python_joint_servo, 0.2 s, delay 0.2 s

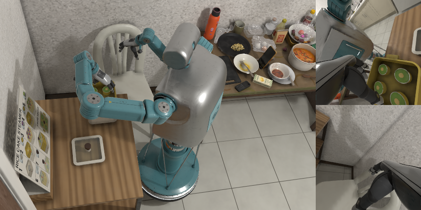R joints 29 13 -13 126 9 -108 19, 480 -200 132, 0 0 -100, 100 0 0, 96, tips 15 -12 123, 21 106 124, 4 106 125. L joints 114 39 -105 94 137 -89 -123, 425 155 234, 13 -22 -97, 98 19 9, 70, tips 15 4 125, 20 -100 126, 5 -63 116. Torso joints 292. Base. Camera -186 1049 1624, 18 -55 -81, -88 -46 12
right.servo_j([0.507, 0.221, -0.229, 2.206, 0.151, -1.880, 0.329])
right.gripper.move(0.096)
right.move_thumb(0.015, -0.012, 0.123)
right.move_index(0.021, 0.106, 0.124)
right.move_middle(0.004, 0.106, 0.125)
left.servo_j([1.996, 0.677, -1.830, 1.639, 2.384, -1.556, -2.151])
left.gripper.move(0.070)
left.move_thumb(0.015, 0.004, 0.125)
left.move_index(0.020, -0.100, 0.126)
left.move_middle(0.005, -0.063, 0.116)
torso.move(0.292)
base.move(0.000, 0.000, 0.000)

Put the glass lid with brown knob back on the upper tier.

left.gripper.move(0.096)
left.move_thumb(0.015, 0.012, 0.123)
left.move_index(0.024, -0.106, 0.124)
left.move_middle(0.007, -0.106, 0.125)
